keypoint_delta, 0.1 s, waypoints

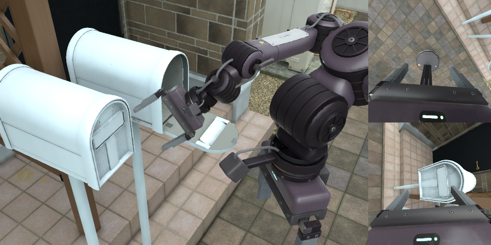R -82 603 730, -81 58 -1, -56 -77 31, 110. L 139 465 341, 0 100 0, -22 0 98, 110. Camera 1835, 0 63 78, 100 0 0

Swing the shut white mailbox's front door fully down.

R495500496499500504500497499 L501500500500499500500499500
